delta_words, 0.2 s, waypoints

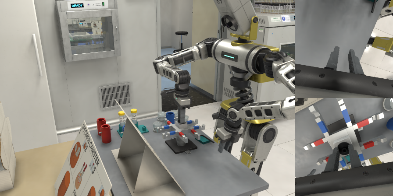R 145 571 1178, 0 100 0, -20 0 98, 24. L 317 657 1040, -13 96 24, 87 0 49, 24. Base. Camera 722, -1 36 93, 100 3 0

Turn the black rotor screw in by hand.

R right 0 ccw 27 L right 0 B500500500
